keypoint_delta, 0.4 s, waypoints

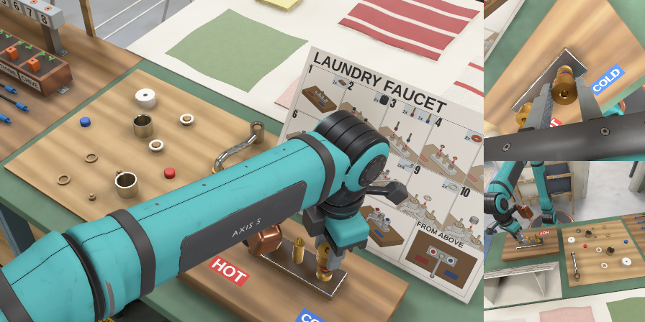R 136 751 522, 0 100 0, 35 0 -94, 31. Camera 873, 0 72 69, 100 0 0

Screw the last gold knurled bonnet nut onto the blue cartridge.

R500525499503501490496501511
